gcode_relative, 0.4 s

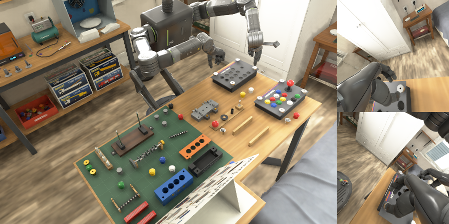R 391 34 914, 0 0 -100, -5 100 0, 33, tips 15 23 125, 24 70 126, 6 71 126, -10 40 66, -22 39 59. L 538 220 905, 0 0 -100, 46 -89 -1, 33, tips 14 -23 124, 24 -71 125, 6 -70 126, -10 -40 66, -21 -39 60. Base. Camera 1192 -866 1735, -59 40 -70, 63 77 -10

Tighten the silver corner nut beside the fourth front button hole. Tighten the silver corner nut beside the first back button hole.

T1 G91 G1 X8.7 Y-4.2 Z-1.5 A0.1 B0.2 C15.7 S33.1
T2 G91 G1 X2.1 Y-2.4 Z-0.9 A0.0 B-0.3 C6.2 S33.0
